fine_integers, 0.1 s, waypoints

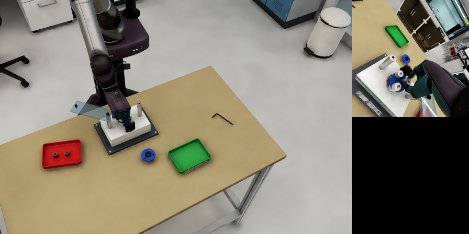R 523 -114 118, 4 -14 -99, 95 31 -1, 5, tips 17 33 124, 18 61 126, 7 45 62, -10 43 56, -22 42 51. Base. Camera 1347 -325 1255, -52 29 -80, 43 90 5
52345,-11423,11773,17803,24484,-1331,464,1658,3313,12393,1786,6064,12564,675,4491,6230,-1001,4308,5611,-2199,4176,5096,0,0,0

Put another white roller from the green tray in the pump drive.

52318,-11361,11398,17798,24488,-1328,0,1859,5227,11687,1847,4159,11845,672,4496,6226,-1023,4251,5594,-2163,4178,5086,-1,16,9
